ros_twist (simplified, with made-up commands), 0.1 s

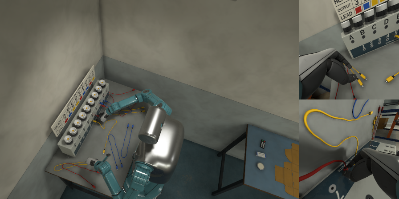R 565 -202 57, 76 -22 -61, 0 94 -34, 0, tips 17 36 123, 16 57 126, 7 45 63. L 415 186 136, 9 -31 -94, -99 -15 -5, 12, tips 15 -28 124, 15 -66 125, 6 -44 74. Base. Camera 77 561 1726, 6 -55 -83, -94 -31 14

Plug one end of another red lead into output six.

right_twist: {linear: {x: 0.014, y: -0.004, z: -0.008}, angular: {x: 0.00, y: 0.00, z: 0.00}}
right_gripper: {position: 0.000}
right_thumb: {thumb_x: 0.000, thumb_y: 0.000, thumb_z: 0.000}
right_index: {index_x: 0.000, index_y: 0.000, index_z: 0.000}
right_middle: {middle_x: 0.000, middle_y: 0.000, middle_z: 0.000}
left_twist: {linear: {x: 0.000, y: 0.000, z: 0.000}, angular: {x: 0.00, y: 0.00, z: 0.00}}
left_gripper: {position: 0.012}
left_thumb: {thumb_x: 0.000, thumb_y: 0.000, thumb_z: 0.000}
left_index: {index_x: 0.000, index_y: 0.000, index_z: 0.000}
left_middle: {middle_x: 0.000, middle_y: 0.000, middle_z: 0.000}
cmd_vel: {linear: {x: 0.000, y: 0.000}, angular: {z: 0.00}}
